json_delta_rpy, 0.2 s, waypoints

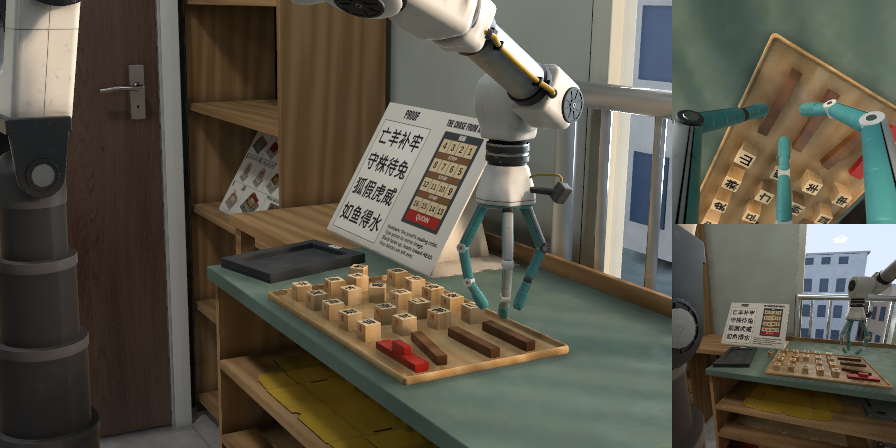R 542 -426 838, -1 0 -100, -99 11 1, 42, tips 0 -27 199, 24 14 199, -24 14 199. Base. Camera -399 -1488 1267, 52 83 -22, 85 -53 0

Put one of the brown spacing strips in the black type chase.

{"arm": {"position": {"x": 1.9, "y": -1.6, "z": -5.8}, "rotation": {"roll": -0.1, "pitch": -0.3, "yaw": 1.3}, "thumb": {"thumb_x": 0.0, "thumb_y": -0.2, "thumb_z": 0.0}, "index": {"index_x": 0.3, "index_y": 0.2, "index_z": 0.1}, "middle": {"middle_x": -0.3, "middle_y": 0.2, "middle_z": 0.1}}, "base": {"forward": 0.1, "left": -0.2, "turn_left": 0.0}}
